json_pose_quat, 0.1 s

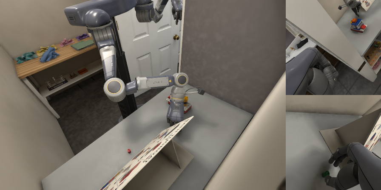R 531 -300 44, 0 0 -100, 26 -97 0, 29, tips 15 25 125, 24 69 126, 6 69 126, -10 40 66, -22 39 59. L 282 301 349, 1 0 -100, -77 64 0, 0, tips 21 -44 80, 17 -48 125, 6 -43 75, -10 -41 66, -23 -38 59. Base. Camera 649 -700 651, -45 58 -67, 85 51 -13
{"right": {"position": [0.531, -0.300, 0.044], "rotation": [0.002, 0.991, 0.131, 0.000], "gripper": 0.029, "thumb": [0.015, 0.025, 0.125], "index": [0.024, 0.069, 0.126], "middle": [0.006, 0.069, 0.126], "ring": [-0.010, 0.040, 0.066], "little": [-0.022, 0.039, 0.059]}, "left": {"position": [0.282, 0.301, 0.349], "rotation": [0.003, -0.424, 0.906, -0.001], "gripper": 0.000, "thumb": [0.021, -0.044, 0.080], "index": [0.017, -0.048, 0.125], "middle": [0.006, -0.043, 0.075], "ring": [-0.010, -0.041, 0.066], "little": [-0.023, -0.038, 0.059]}, "base": [0.000, 0.000, 0.000]}

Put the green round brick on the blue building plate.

{"right": {"position": [0.529, -0.298, 0.039], "rotation": [0.003, 0.991, 0.132, 0.000], "gripper": 0.030, "thumb": [0.015, 0.024, 0.124], "middle": [0.006, 0.070, 0.126]}, "left": {"thumb": [0.022, -0.045, 0.081], "ring": [-0.010, -0.040, 0.066]}}
